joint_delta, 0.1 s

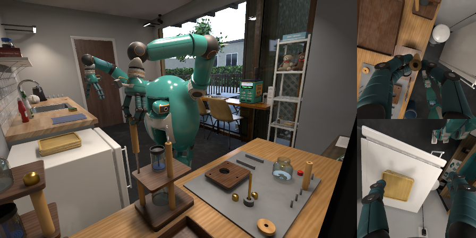R joints 75 127 -43 123 126 -99 -65, 249 -421 1157, 0 -1 -100, 0 100 -1, 126, tips 0 -75 146, 12 74 147, -12 74 147. L joints 137 59 -117 84 -59 69 -60, 563 198 1147, 27 -2 -96, -17 -99 -3, 15, tips 0 17 145, 12 -15 147, -12 -15 147. Torso joints 477. Base. Camera 1001 622 1315, -84 -46 -28, -47 88 -5

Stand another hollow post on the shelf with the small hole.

R503503502500502499499500 L478505487541473450527485t500491497i500508497m500506498 T499 B500500500
